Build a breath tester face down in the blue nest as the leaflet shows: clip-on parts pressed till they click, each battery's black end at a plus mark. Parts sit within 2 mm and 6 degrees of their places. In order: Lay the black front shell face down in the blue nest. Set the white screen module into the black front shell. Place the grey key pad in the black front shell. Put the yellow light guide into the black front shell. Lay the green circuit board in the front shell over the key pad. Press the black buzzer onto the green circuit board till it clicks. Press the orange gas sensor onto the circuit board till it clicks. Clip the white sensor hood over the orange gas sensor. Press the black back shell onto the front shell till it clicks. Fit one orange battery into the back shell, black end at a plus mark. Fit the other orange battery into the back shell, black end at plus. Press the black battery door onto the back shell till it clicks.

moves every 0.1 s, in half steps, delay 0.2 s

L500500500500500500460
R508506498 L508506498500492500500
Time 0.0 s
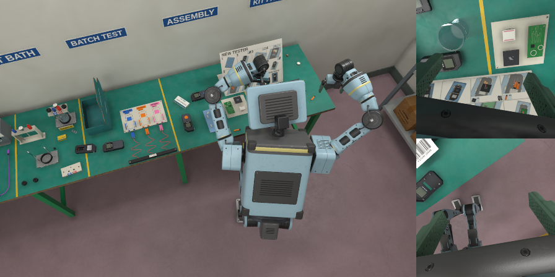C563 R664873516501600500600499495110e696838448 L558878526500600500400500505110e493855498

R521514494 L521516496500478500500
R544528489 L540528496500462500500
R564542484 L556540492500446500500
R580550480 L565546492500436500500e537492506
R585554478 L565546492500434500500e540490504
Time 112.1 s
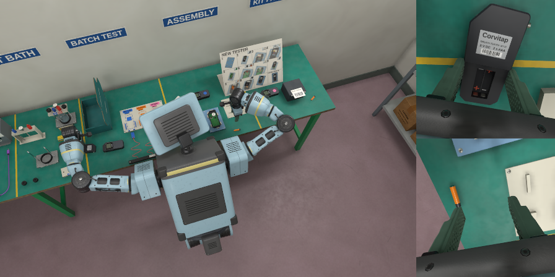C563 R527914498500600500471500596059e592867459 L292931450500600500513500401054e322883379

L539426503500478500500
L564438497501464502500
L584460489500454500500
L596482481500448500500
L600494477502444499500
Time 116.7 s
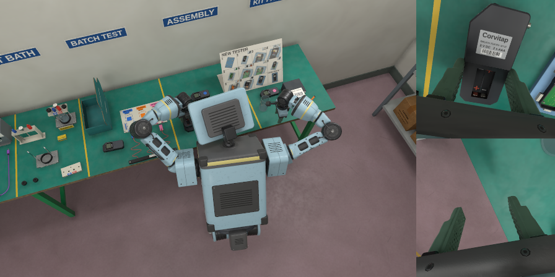C563 R597914496500600500487500599059e652867446 L455914494500600500591500540054e400846438

B498467485
B498469486
B498472487
B498476488
B498479490
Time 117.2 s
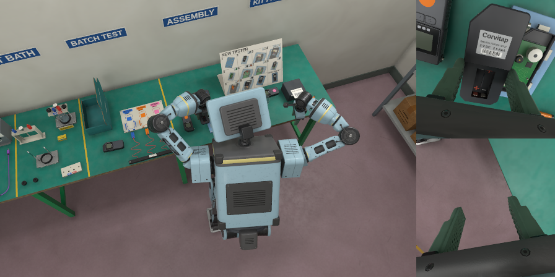C563 R621914492500600500493500600059e674867439 L480914498500600500594500535054e422846447

B499482492
B499485493
B499489495
B499493497
hold
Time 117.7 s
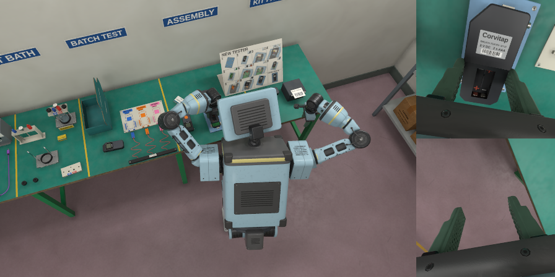C563 R635914489500600500496500600059e687867434 L494914500500600500595500532054e435846451

hold
hold
L503524496e489522514
L505546493e487532522
L502552495e491526518
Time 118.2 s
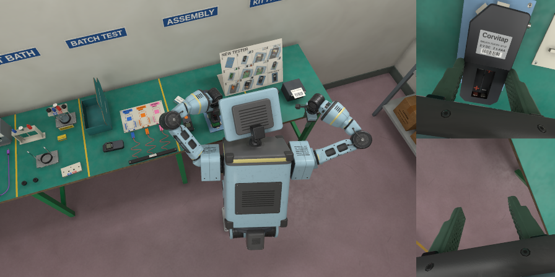C563 R636914489500600500497500600059e689867434 L495914500500600501595500532054e437846451

L501542497
L502532499
L500524500
L500522500
L499526498
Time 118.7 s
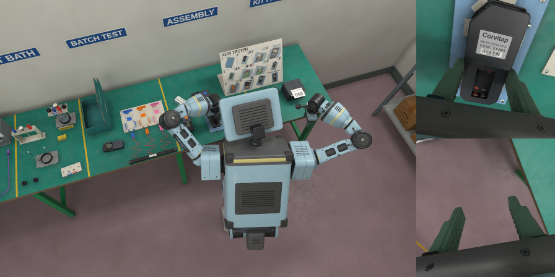C563 R636914489500600500497500600059e689867434 L496926499500600500595500532054e435852456

L499532498
L499540498
L499540498498500501500
hold
hold
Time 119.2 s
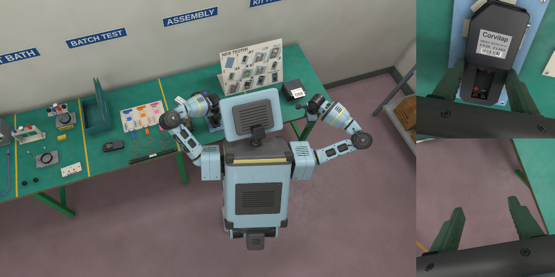C563 R636914488500600500497500600059e689867434 L496926499500600501595499532054e435852456

L499544498
L499548498
hold
hold
hold
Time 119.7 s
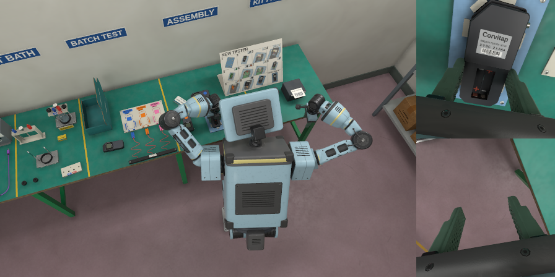C563 R636914488500600500497500600059e689867434 L496926499501600502595499532054e435852456

hold
hold
hold
hold
hold
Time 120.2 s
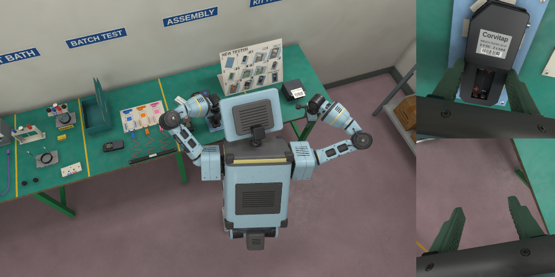C563 R636914488500600500497500600059e689867434 L496926499500600502595499532054e435852456

hold
hold
hold
hold
hold
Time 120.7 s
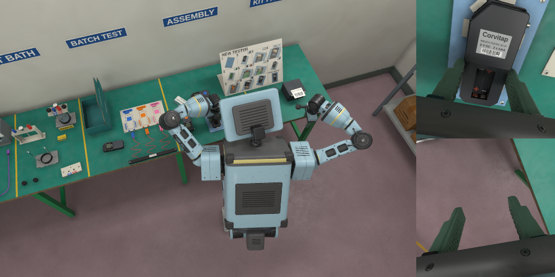C563 R636914488500600500497500600059e689867434 L496926499501600502595499532054e435852456

L497544499
L497524499
L497502499
L497494499
L499492498
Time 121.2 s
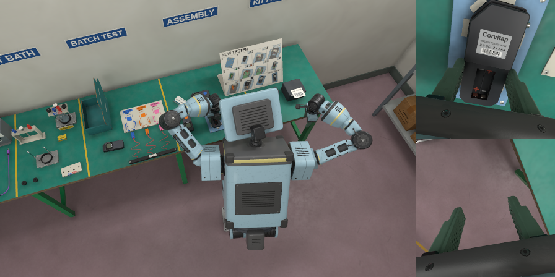C563 R636914489500600500497500600059e689867434 L496926499501600501595499532054e435852456

L499492503
L497494508
L496498506
hold
hold
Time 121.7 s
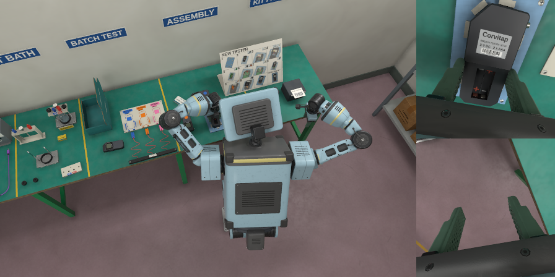C563 R636914489500600500497500600059e689867434 L495924500500600500595500532054e435851455

hold
L501502502503498501500
L503506501505498502500
L502506499505500502500
L502504499
hold
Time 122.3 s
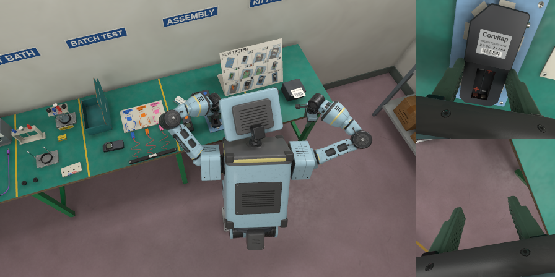C563 R636914489500600500497500600059e689867434 L495925500499600502595500532054e436851455

hold
hold
L500502500
L500508500
L500514500e496510506
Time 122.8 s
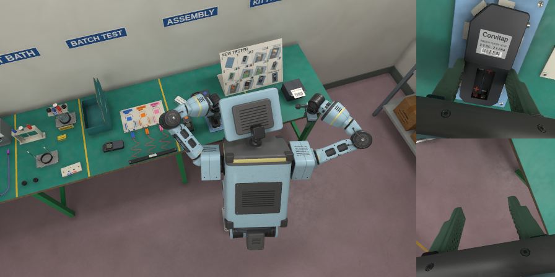C563 R636914489500600500497500600059e689867434 L495925500499600503595500532054e436851455

L500518500
L500524500
L499530498
L499536498
hold
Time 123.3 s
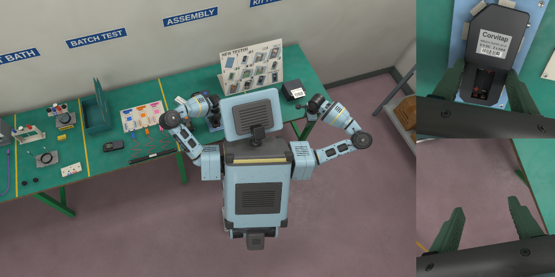C563 R636914489500600500497500600059e689867434 L495926500499600504595499532054e435852456

hold
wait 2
L500518500
L500502500
L500498500
L500498500500500500510
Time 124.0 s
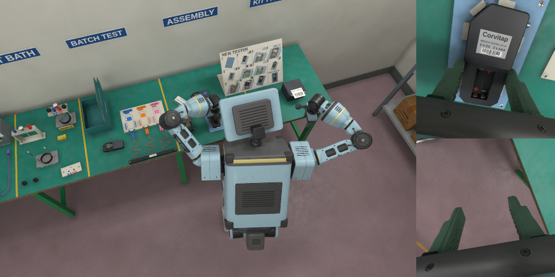C563 R636914489500600500497500600059e689867434 L495926500499600504595500532054e435852456

L500498500500500500506
hold
hold
R501502502 L500498500
R508502516500506500500 L500486500
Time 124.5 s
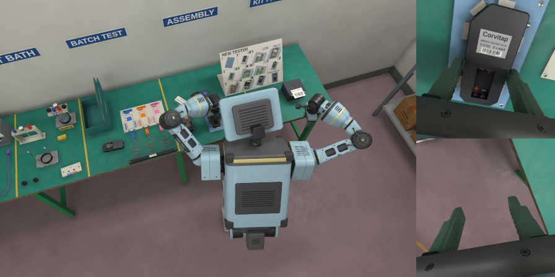C563 R636914489500600500497500600059e689867434 L495926500499600503595500532060e435851456

R515502535500514500500 L500474500
R524504557500522500500 L498462501
R532506578500528500500 L498456501500500500520
R537508591500534500500 L500460500
R540508594500536500500 L500470500e503496496
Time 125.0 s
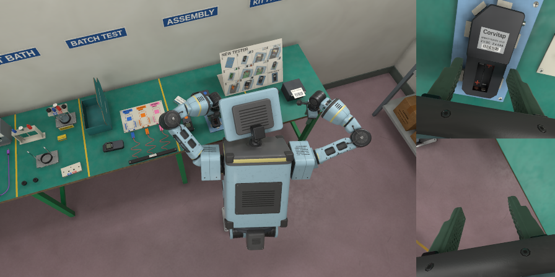C563 R639914496500600500506500600059e687864436 L495921500499600503595500532060e435850454

R540506594502536499500 L500484500
R538506595502536499500 L500496500
R538506595502534499500
R538508595502534499500
R538512593502534499500
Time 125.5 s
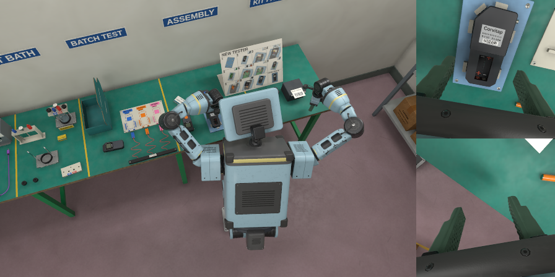C563 R650916521500600499538501592059e679858450 L495914500499600503595500532080e436848452

R535518588502534499500
R527526567502526499500
R517530543502516499500
R507520519
R501506506
